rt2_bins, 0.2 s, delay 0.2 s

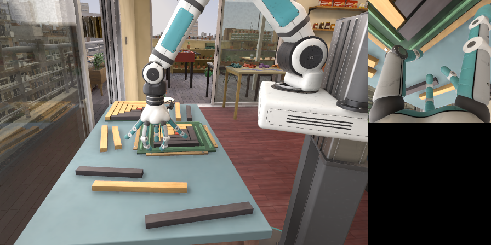R 500 154 63, -1 1 -100, -38 92 1, 56, tips 0 -36 146, 109 -35 133, 21 29 147, -21 29 146, -109 -35 133. Base. Camera 193 819 424, 27 -89 -36, -95 -30 3

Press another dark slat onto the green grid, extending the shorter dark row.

0 146 156 128 128 127 121 165 128 128 128 128 128 128 128 128 128 128 128 128 128 128 128 128 128 128
